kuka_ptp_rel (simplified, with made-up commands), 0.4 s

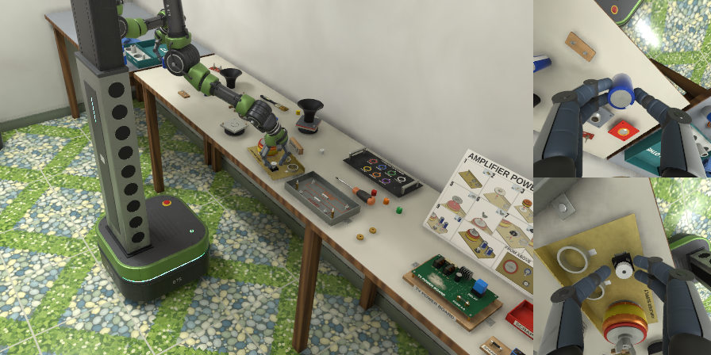R joints 61 -1 73 34 -44 123, 315 -550 39, 0 0 -100, -92 39 0, 31, tips 0 -25 145, 12 24 146, -12 24 146. L joints 13 -16 107 -38 -106 -72, 309 340 155, 0 0 -100, -59 81 0, 26, tips 0 22 145, 12 -21 146, -12 -21 146. Torso joints 839. Base. Camera -698 -1788 1101, 51 64 -58, 80 -60 4

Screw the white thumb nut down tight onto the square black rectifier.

R: PTP_REL {A1 2.81, A2 3.50, A3 -4.06, A4 7.57, A5 -14.90, A6 -24.87}
R: GRIP(31.7)
L: GRIP(11.4)
